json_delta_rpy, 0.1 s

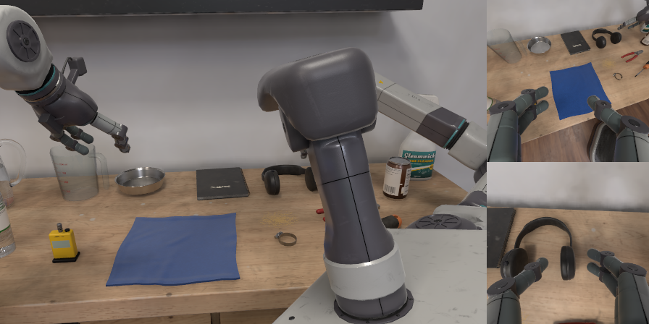R 544 -620 1002, 45 -36 -82, -62 -78 0, 58, tips 0 -38 146, 12 37 147, -12 37 147. L 627 -25 1168, 29 -60 -74, -90 -43 0, 58, tips 0 38 145, 12 -37 147, -12 -37 147. Camera 51 272 1363, 61 -70 -36, -76 -65 -2

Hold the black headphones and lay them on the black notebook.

{"right": {"position": {"x": 4.5, "y": -2.6, "z": -13.1}, "grip": 0.39, "thumb": {"thumb_x": 0.0, "thumb_y": 2.3, "thumb_z": 0.0}, "index": {"index_x": 0.0, "index_y": -3.0, "index_z": 0.0}, "middle": {"middle_x": 0.0, "middle_y": -3.1, "middle_z": 0.0}}, "left": {"grip": 0.39, "thumb": {"thumb_x": 0.0, "thumb_y": -2.3, "thumb_z": 0.0}, "index": {"index_x": 0.0, "index_y": 3.1, "index_z": 0.0}, "middle": {"middle_x": 0.0, "middle_y": 3.1, "middle_z": 0.0}}}
